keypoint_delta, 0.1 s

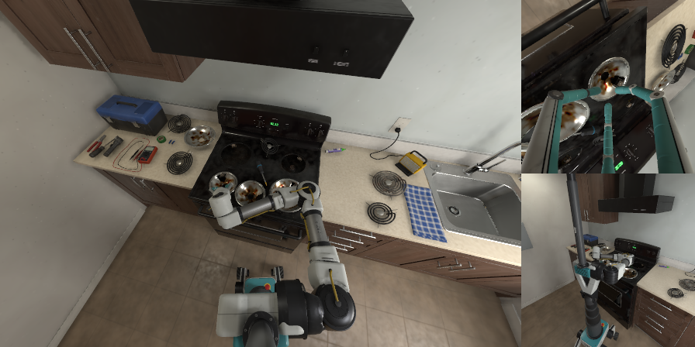R -210 853 463, -18 76 63, -22 -65 73, 32, tips 0 -23 200, 20 11 199, -19 11 199. Base. Head -1 56. Camera 958, 0 83 56, 100 0 0

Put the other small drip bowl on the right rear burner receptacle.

R500498497504503497505497505t500499500i501501500m498501500 E500500
